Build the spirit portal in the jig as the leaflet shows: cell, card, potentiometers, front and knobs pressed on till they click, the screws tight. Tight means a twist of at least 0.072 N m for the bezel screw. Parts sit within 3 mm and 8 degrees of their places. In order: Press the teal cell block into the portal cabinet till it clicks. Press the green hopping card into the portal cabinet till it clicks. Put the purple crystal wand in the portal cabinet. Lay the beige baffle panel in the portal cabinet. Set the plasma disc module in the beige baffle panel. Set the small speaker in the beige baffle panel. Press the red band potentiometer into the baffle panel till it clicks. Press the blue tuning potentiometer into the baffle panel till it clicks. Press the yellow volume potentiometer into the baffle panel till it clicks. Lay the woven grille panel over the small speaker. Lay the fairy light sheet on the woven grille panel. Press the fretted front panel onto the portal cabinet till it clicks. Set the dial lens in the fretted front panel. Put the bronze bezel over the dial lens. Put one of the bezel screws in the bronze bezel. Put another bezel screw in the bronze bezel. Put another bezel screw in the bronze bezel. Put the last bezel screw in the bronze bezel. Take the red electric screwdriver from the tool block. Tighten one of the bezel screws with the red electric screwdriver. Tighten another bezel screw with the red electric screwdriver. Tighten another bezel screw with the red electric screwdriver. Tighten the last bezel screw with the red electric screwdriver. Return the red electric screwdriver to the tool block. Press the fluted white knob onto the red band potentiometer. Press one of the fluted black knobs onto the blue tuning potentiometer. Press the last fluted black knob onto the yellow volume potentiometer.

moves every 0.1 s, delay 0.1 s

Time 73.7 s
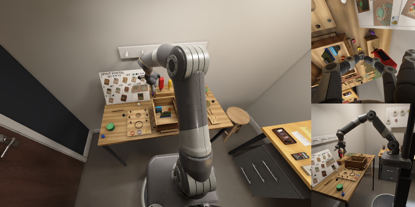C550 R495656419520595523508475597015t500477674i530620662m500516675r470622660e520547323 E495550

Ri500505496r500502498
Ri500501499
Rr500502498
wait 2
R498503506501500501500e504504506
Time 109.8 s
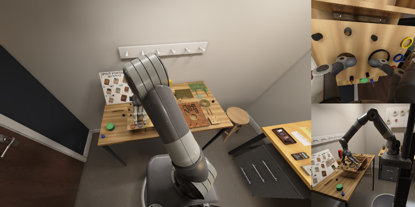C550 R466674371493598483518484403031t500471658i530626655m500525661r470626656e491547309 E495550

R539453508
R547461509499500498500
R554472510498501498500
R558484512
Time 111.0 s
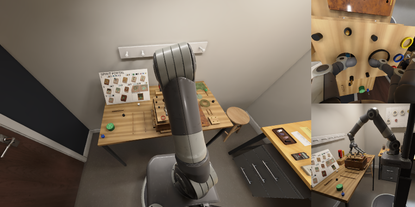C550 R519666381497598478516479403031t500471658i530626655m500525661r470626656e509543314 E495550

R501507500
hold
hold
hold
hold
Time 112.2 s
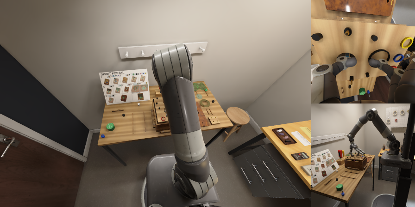C550 R519669381497597477515477404031t500471658i530626655m500525661r470626656e508545317 E495550

R499508500
R499507501
R497504503
R494502504500500501500
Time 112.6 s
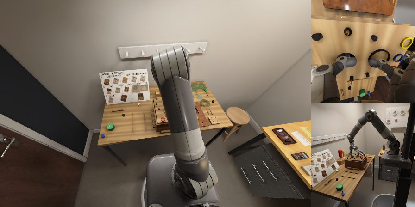C550 R518672382497597476515476404031t500471658i530626655m500525661r470626656e507547319 E495550

R496503503501500502500
R499506501503500504500
R500507500504500505500
R500506500504500505500
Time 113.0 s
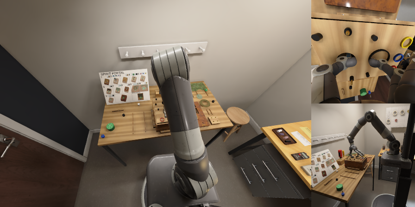C550 R517674383494597478516479404031t500471658i530626655m500526661r470626656e508547320 E495550

R500503500
R500500500501500501500
hold
hold
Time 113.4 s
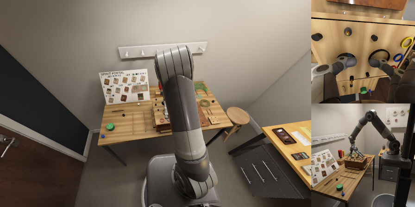C550 R517676383489598481517483403031t500471658i530626655m500526661r470626656e510546320 E495550

hold
R501502499
R503505499
R503508499
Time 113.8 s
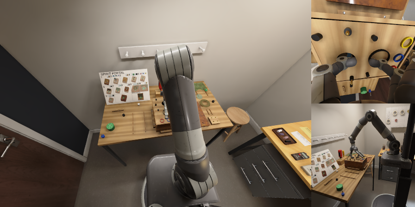C550 R517677382489598482517483403031t500471658i530626655m500525661r470626656e510546320 E495550

R501510499
R501510499
R501509500
R501507500
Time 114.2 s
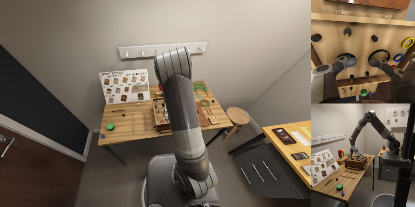C550 R518681382489598481517483403031t500471658i530626655m500525661r470626656e510548322 E495550

R500505500
R501503499
hold
R500500500
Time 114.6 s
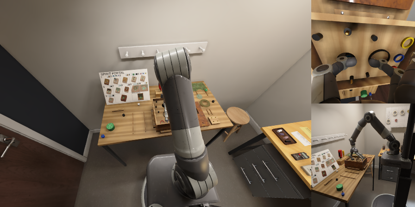C550 R518683382489598481517483403031t500471658i530626655m500525661r470626656e509549323 E495550

Re504500501
hold
hold
R500501500t500509496m500484492
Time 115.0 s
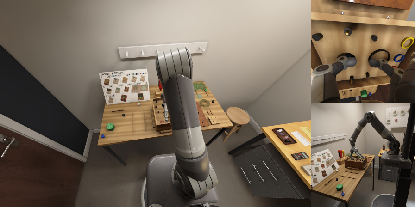C550 R518683382489598481517483403031t500471658i530626655m500525661r470626656e510549323 E495550

Rt500503499m500494498
Rt500499500m500501500
Rt500498500m500502500
Rt500496500m500504500
Rt500497500
Rm500503500
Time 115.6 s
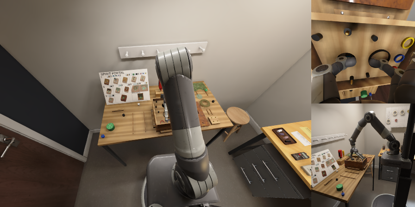C550 R518683382489598481517483403035t500469658i530626655m500528661r470626656e510549323 E495550

Rt500500499i500499501m500501499r500499501
R500498500t500501500m500500499
R500493500
R500487500i500499501
R500479499
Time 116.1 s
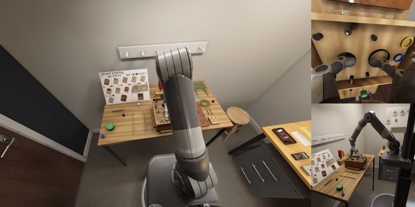C550 R518682382489598481517483403037t500469658i530626656m500529660r470625657e510549323 E495550

R500474499
R500476500
R500481500
R500489501
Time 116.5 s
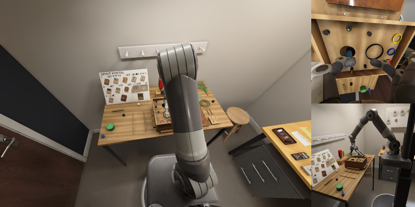C550 R518672382489598482517484403036t500469658i530625657m500529660r470625657e512544318 E495550

hold
hold
hold
hold
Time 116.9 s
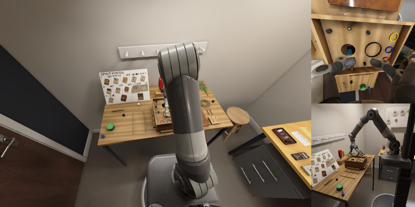C550 R518669382489598481517483403036t500469658i530625657m500529660r470625657e512543316 E495550

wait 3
Rt500498502m500502502
Rt500486512m500515512
Rt500465520m500538519
Rt500446516m500548516
Rt500453508m500541507
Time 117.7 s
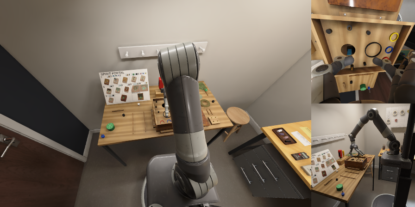C550 R518669382489598481517483403064t500457669i530625657m500544672r470625657e512543316 E495550

Rm500528499
Rt500485497
hold
hold
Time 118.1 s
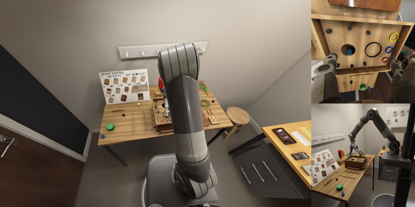C550 R518669382489598481517483403152t500410677i530625657m500589679r470625657e512543316 E495550

R490498497501497500500t500508500m500492500
R479496494502494500500t500512500m500488500
R469494491504491500500m500489499
R462494489504488499500t500509499m500490499
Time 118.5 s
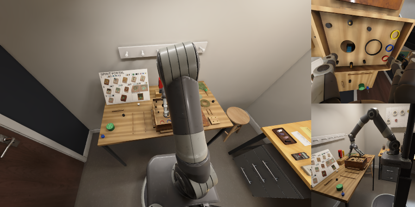C550 R513669381490598482521485403145t500415677i530625657m500583679r470625657e511542314 E495550

R454494487504485499500t500507499m500489500
R447495485505483500500t500507499m500488500
R443496484505481500500t500507499m500488500
R442499484503481500500t500507500m500488500
